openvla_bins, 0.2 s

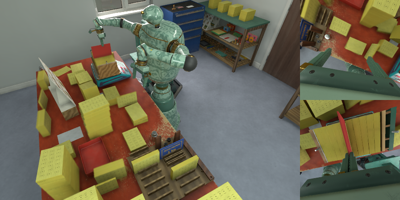R -453 -526 1744, 1 74 67, -40 -61 68, 2. L -73 -130 1238, -15 82 56, -61 -52 59, 110. Base. Camera 1156, -4 -73 -68

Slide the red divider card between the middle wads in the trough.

128 133 132 128 128 128 0 128 128 128 128 128 128 255 128 128 128
